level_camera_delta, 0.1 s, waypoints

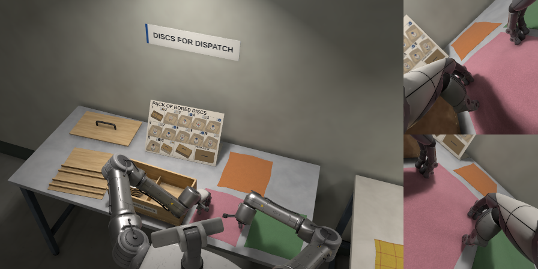R 221 1523 1037, 1 100 0, 22 0 98, 50, tips 13 18 134, 25 84 135, 6 84 135, -11 85 131. L 40 1523 1108, 0 100 1, -47 1 -88, 50, tips 13 -18 134, 25 -84 135, 7 -84 135, -11 -85 132. Base. Camera 1539, 1 68 73, 100 -2 0

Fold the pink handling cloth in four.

R501504500500499500489t501505500i500495500m500494500r500494500 L499504500499500501491t501496500i500505500m500505500r500507500 B500499500
